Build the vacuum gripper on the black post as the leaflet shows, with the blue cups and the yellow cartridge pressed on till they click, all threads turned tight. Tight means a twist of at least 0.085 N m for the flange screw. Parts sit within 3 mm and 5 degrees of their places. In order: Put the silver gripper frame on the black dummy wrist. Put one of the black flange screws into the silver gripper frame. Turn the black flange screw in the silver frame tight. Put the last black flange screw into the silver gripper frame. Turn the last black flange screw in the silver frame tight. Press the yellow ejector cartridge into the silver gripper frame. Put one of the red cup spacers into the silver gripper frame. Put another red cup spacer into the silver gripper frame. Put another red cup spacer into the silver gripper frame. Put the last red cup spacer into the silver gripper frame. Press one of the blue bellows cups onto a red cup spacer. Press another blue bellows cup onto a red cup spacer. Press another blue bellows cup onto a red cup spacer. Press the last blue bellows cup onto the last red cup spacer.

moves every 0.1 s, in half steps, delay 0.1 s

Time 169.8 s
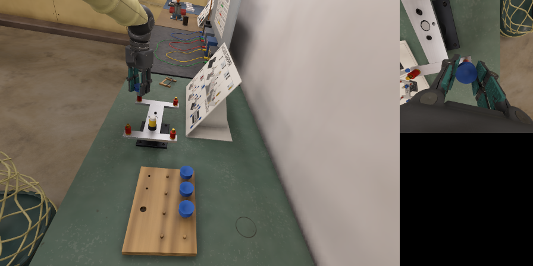C539 R459599428500600500409500542035e418495326

R499524502
hold
hold
R500514500
R500506500
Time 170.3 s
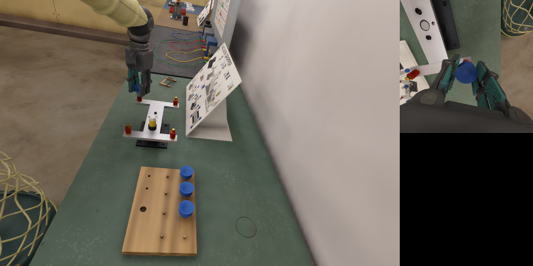C539 R459599428500600500409500542035e418496326

R500498500
R499492502
hold
R499490502
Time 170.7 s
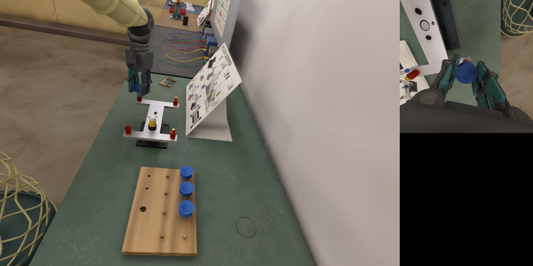C539 R459599428500600500409500542035e418495326

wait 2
R499490502500500500516
hold
R500492500
hold
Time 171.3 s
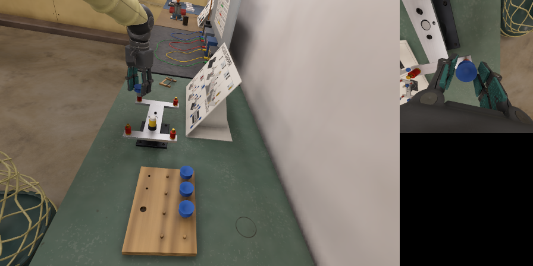C539 R459598428500600500409500542052e417495326

R500494500
R500476500
R505458491
R518452475500498500500e496492466
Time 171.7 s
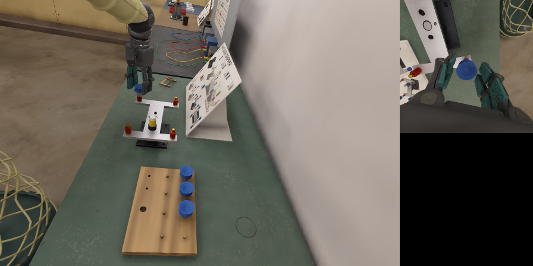C539 R459595428500600500409500542051e417494326

R536456452e502498449
R553468428
R563478415500498500500
R564488411
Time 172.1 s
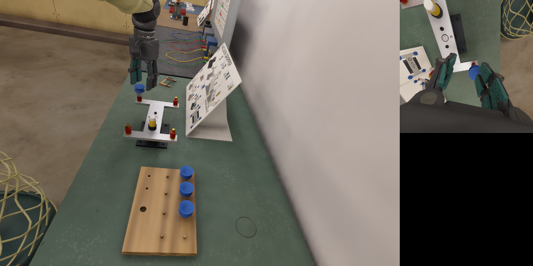C539 R466586418500600500409500541051e416493316

R565494409e510516433
R565500409e512522434
R565506409500498500500
R565510409
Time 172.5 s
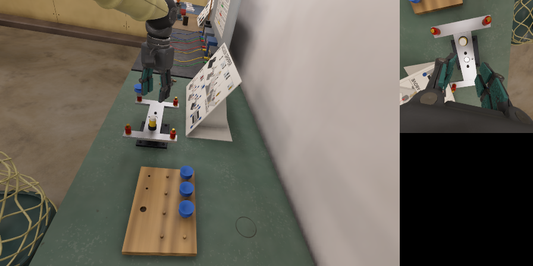C539 R480585399500600500408500540051e418496301

R563516413e510526450
R563522413498498499500e512530451
R564528411e513532454
R561534414e514532458
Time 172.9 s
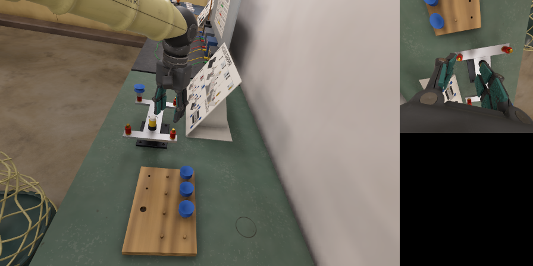C539 R494588379500600500408500538051e420502290

R557546419e516536463
R555556424498498499500e517540468
R546566436
R532570455
